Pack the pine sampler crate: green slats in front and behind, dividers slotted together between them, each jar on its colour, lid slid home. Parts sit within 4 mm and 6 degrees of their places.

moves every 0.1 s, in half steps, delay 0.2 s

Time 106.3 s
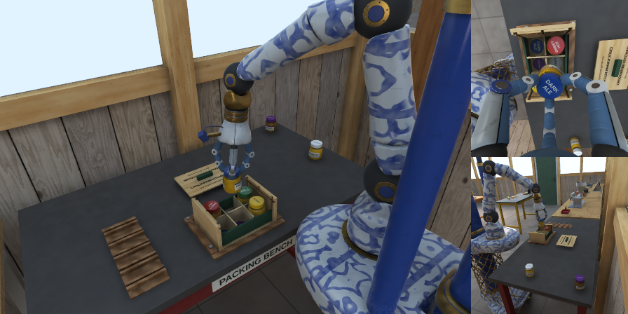C531 R493618428488599493501507600038t500474646i524514646m477513646e563518399

R482550465
R491552485
R498544498500500502500
R498532500
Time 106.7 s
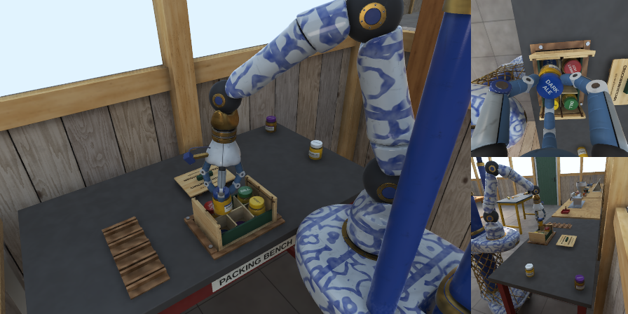C531 R486625415490599493501508600038t500474646i524514646m477513646e558519398

R500516500
hold
hold
hold
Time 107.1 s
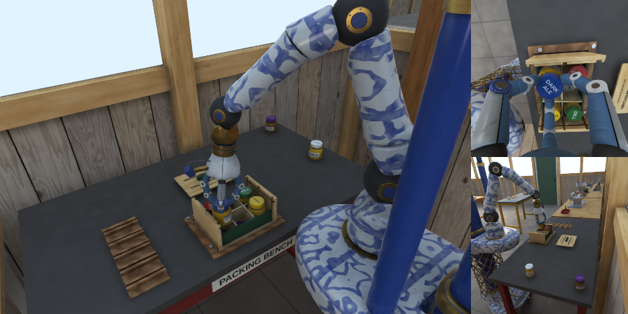C531 R486632414489599492501508600038t500474646i524514646m477513646e554521400

hold
R500502500
R500506498
R500512498
R500516498502500500500
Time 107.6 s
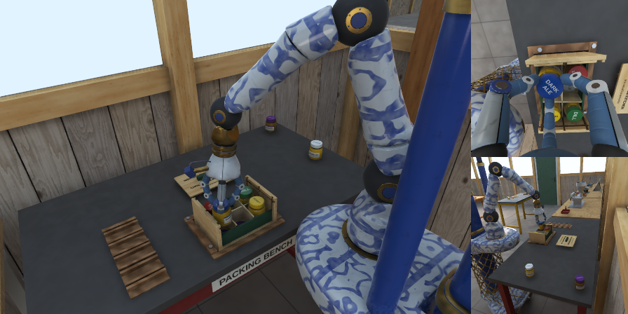C531 R486633414489599493501508600038t500474646i524514646m477513646e554521400

R500524500
R500530502
R502536502
R502536500i483487492
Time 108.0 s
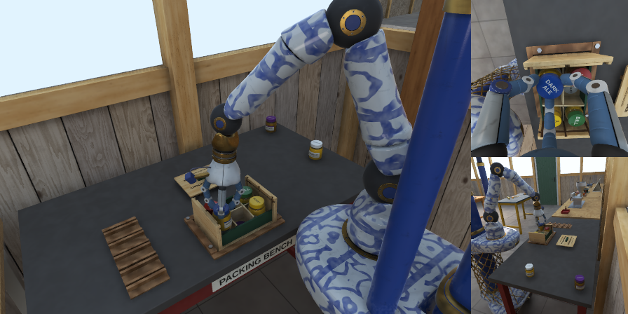C531 R486637414489599493501507600038t500474646i524514646m477513646e552521401

R502528500
R500516500
R502508500
hold
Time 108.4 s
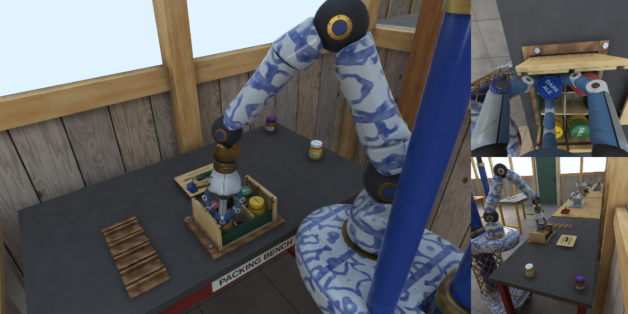C531 R486644414489599493501507600038t500474646i524513646m478513646e548524403

hold
R500498500
Rt500514494i482489491
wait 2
R500500500t500508498i490494497m510494496
Rt500501500i500500501m501500500
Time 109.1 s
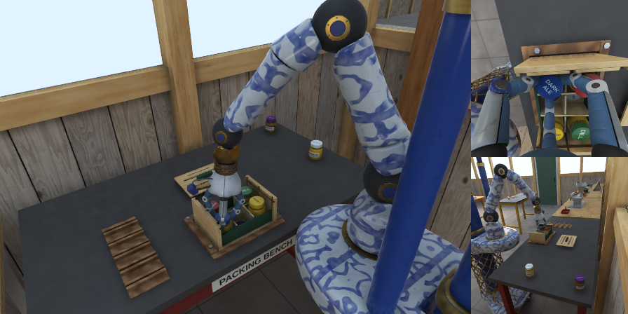C531 R486645414489599493501507600038t500473646i524513646m477513646e547524403

R500500500t500499500i501500500m499501500
Rt500499500i501500500m499501500
Rt500498499i502500499m499501499
Rt500497500i502501500m498501500
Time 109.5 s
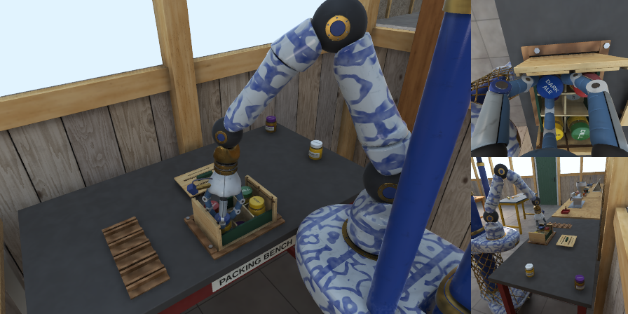C531 R486645414489599493501507600041t500472646i526515647m476515647e547524403

Ri503501500m498501500
Rt500498500i501501500m498501500
R500496500t500497500i502501500m497502500
R502480502t500497500i502502500m496502500
R506458504t500497500
R513434513500498500500
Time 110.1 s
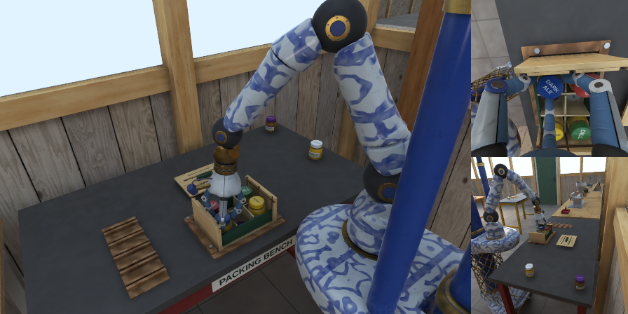C531 R486644414489599493501507600049t500468646i529516646m473516646e547524403

R522424528500496500500
R543444551502492498500
R561474572502488496500
R569492583502486496500
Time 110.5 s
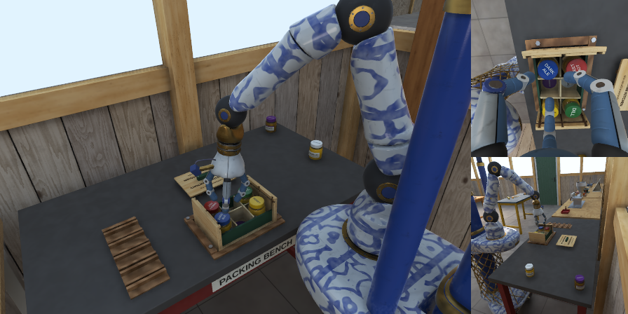C531 R490631418489599494499506600053t500465646i530517646m470518646e556520400

R570498587502486498500
R571500585504486498500
R572500587504486496500
R573500585504486496500
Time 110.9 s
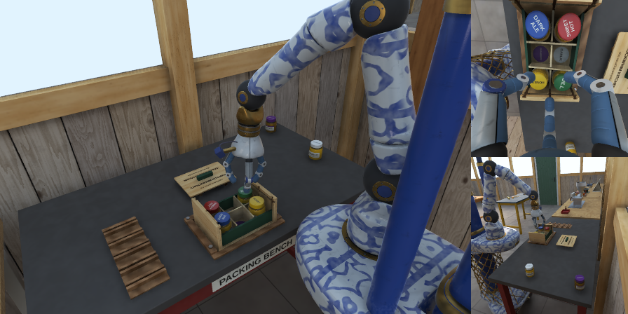C531 R504629435490599494489505599054t500465646i530517646m470518646e563518401

R572500587504484496500
R570500587504484496500
R571500585502486496500
R571500585502486498500
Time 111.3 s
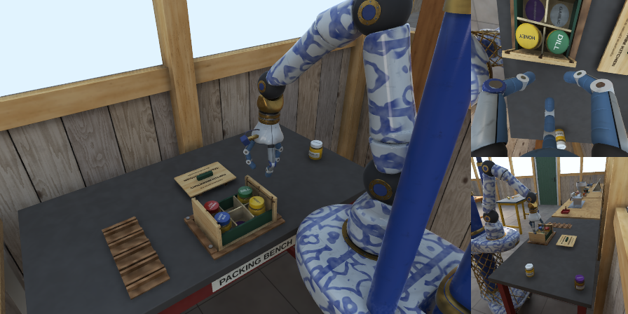C531 R520629453493600496478503598054t500465646i530517646m470518646e566519405

R573500585504486498500
R570500587504486496500
R570500587504486496500
R570500587504486496500
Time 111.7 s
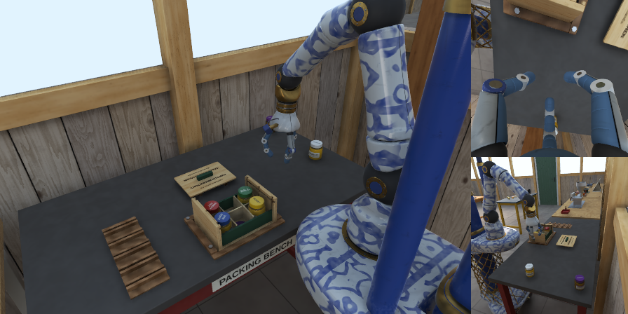C531 R535629471494600496469502595054t500465646i530517646m470518646e566520411

R571500585504486496500
R571500585504486496500
R573500585504486498500
R571500585504486498500
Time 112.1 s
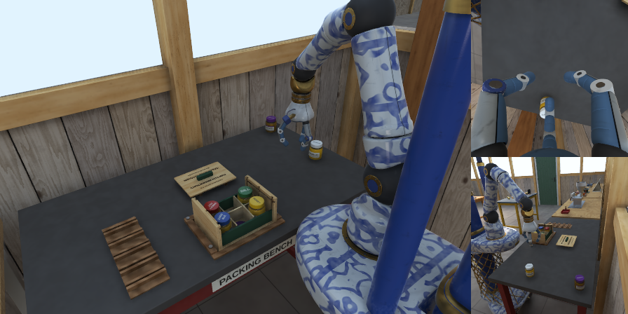C531 R550629489497600498459501591054t500465646i530517646m470518646e567523421

R571502583502486496500
R565514578502488496500
R559528572504488498500
R539540549
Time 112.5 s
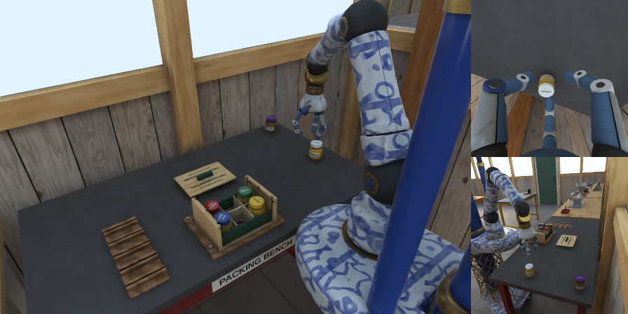C531 R565629506499600499450501586054t500465646i530517646m470518646e569529433

R518542523502496498500
R504528506
hold
hold
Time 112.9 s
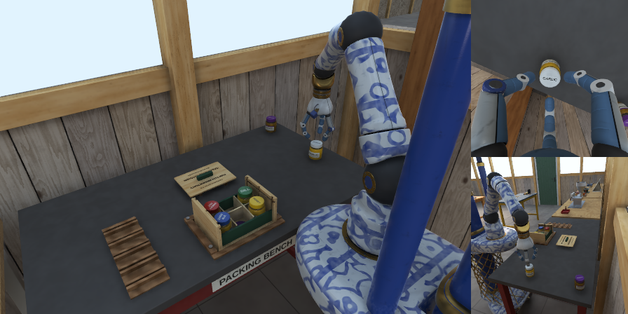C531 R573637515500600500445500584054t500465646i530517646m470518646e572536443

hold
hold
R502516502
R502534506
R502542506
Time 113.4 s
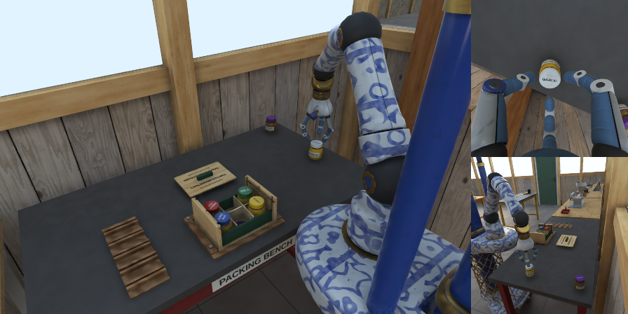C531 R572638515500600500445500584054t500465646i530517646m470518646e571536444

R500534502
R500520498
hold
hold
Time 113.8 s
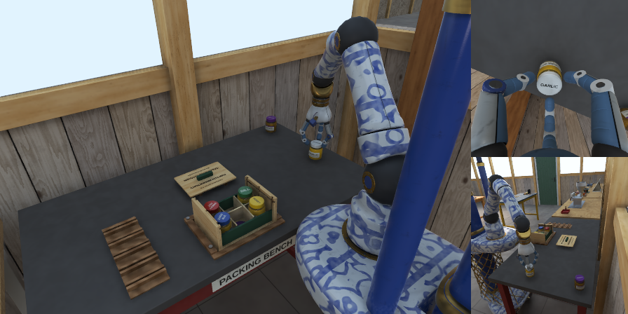C531 R573645516500600500445500584054t500465646i530517646m470518646e571539447

hold
R500500500t500504500i496497500m504497500
R500502500t500510500i492495500m508495500
Rt500505499i493496498m507496498
Rt500500501i499500500m501500500
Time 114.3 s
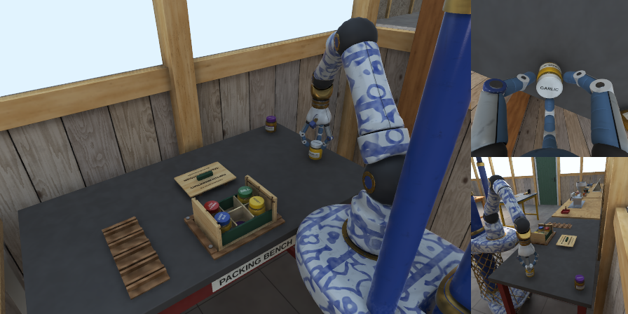C531 R573646516500600500445500584050t500467646i529516646m472517646e571540447

Rt500501500i498499500m502499500
Rt500510497i487493496m513493496
Rt500520493i477487489m524486489
Rt500522490i472484484m528483484
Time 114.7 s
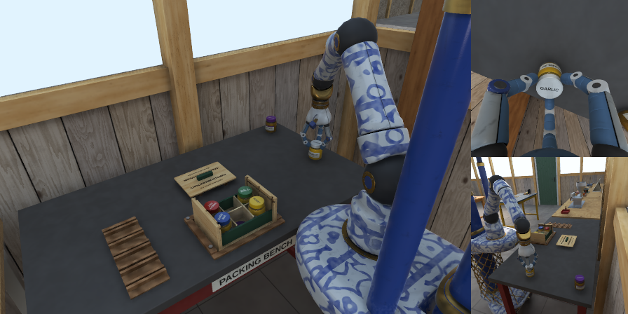C531 R573646516500600500445500584042t500471646i525514646m475515646e571540447

Rt500520491i475486486m526485486
R502496500t500516493i479489489m521488489
R502482500t500510496i485492494m515491493
R500464500t500512496i484492493m516490493
R500456500t500513495i482491492m518489492
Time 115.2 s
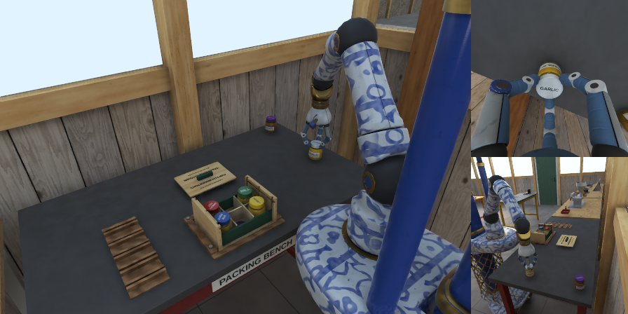C531 R573646516500600500445500584037t500474646i523513646m477514646e571540447

R500460500t500515494i481490490m520489490
R500474500i481490491
Rt500514494m519489491
hold
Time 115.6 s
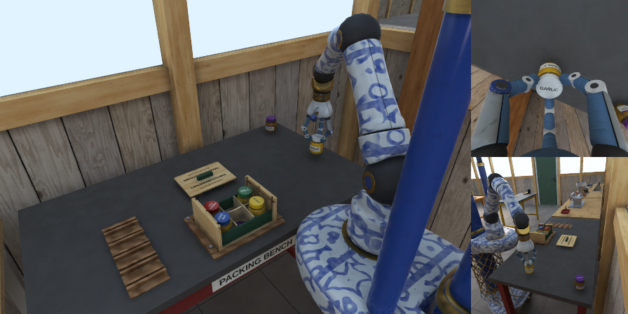C531 R573639516500600500446500584037t500473646i523513646m476513646e572537444

Ri482491492m519490491
R500494500
R500476500
R498450500
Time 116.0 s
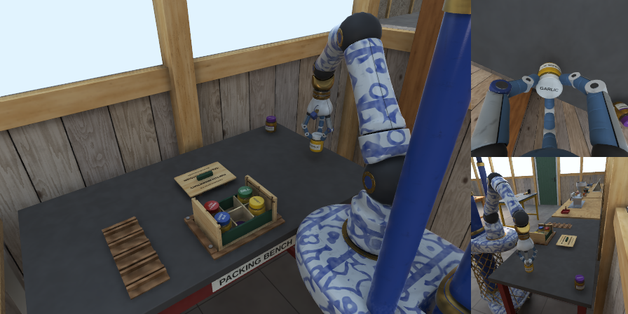C531 R573637516500600500445500584037t500474646i523513646m476514646e572537444

R494422494
R485408485
R460426461
R438456438
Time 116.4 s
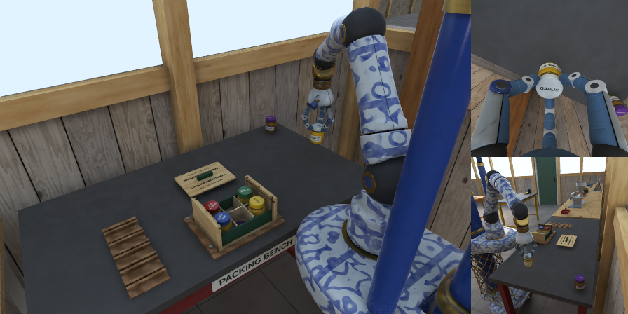C531 R572626515500600500446500584037t500474646i523513646m477514646e572534440

R423480425
R421492421
R419498418
R419498418
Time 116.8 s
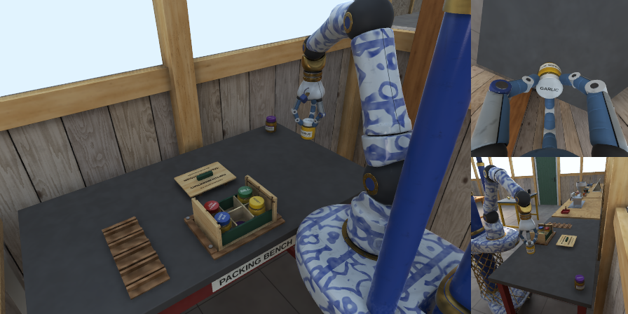C531 R559617502500600501445500584037t500474646i523513646m477514646e570526428

R419498420
R419500420
R421500421
R419498420500500500500
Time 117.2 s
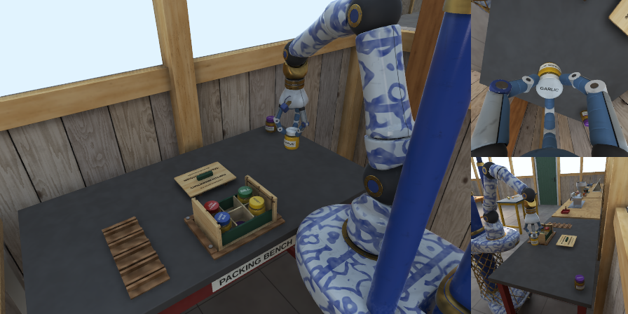C531 R542617485500600501446500584037t500474646i523513646m477514646e568522417

R419498418
R419498418
R419498418
R419498420
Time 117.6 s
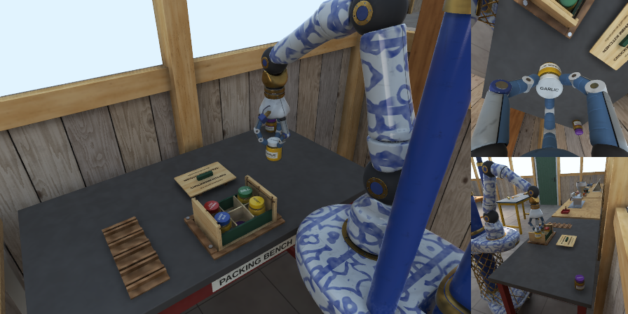C531 R525618469501600501446499584037t500474646i523513646m477514646e566519409

R421500421
R421500421
R419498420498500500500
R421500421
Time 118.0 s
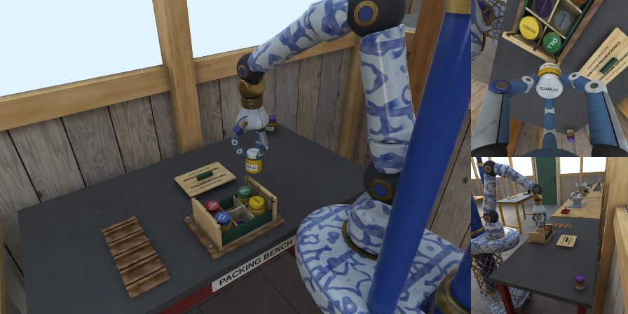C531 R508618452501600501446499584037t500474646i523513646m477514646e563519405

R432516431
R445532446t500513495i481491491m519489491
R468548470
R489556489
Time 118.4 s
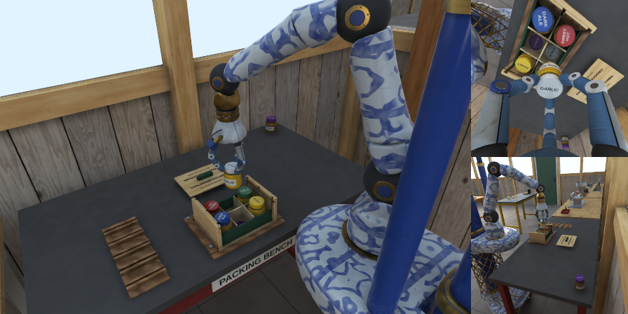C531 R492620437501600501446500584037t500474646i523513646m477514646e557520404

R502548500
R502532502
R502516500
hold
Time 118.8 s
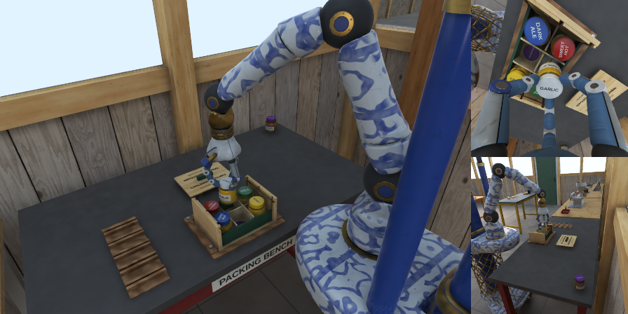C531 R489630434501600500446500584037t500474646i523513646m476514646e551523407

hold
R500498500
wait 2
R502502500
R504506502502500502500
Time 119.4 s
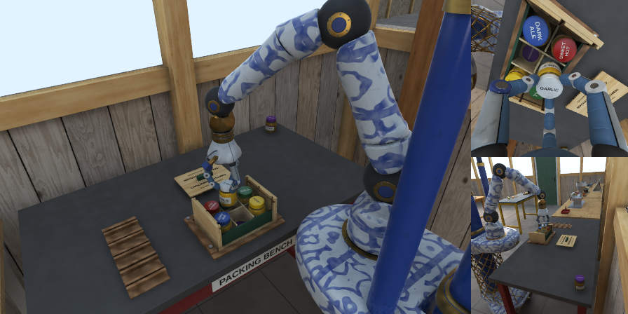C531 R489632434501600500446500584037t500474646i523513646m476514646e550523407

R504512502
R502516500
R500524500
R500530500
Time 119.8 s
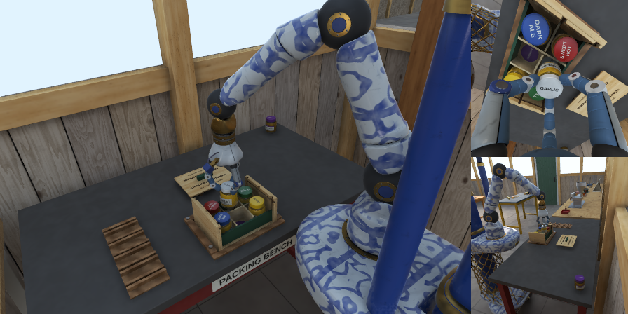C531 R490634435500600501446499584037t500474646i523513646m476514646e550523407

R502534500
R502536500
R500530500
R500520500
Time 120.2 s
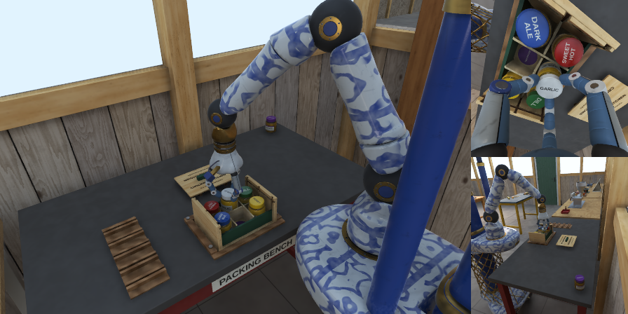C531 R490641435500600501446499584037t500474646i523513646m476514646e547525409

hold
hold
hold
hold
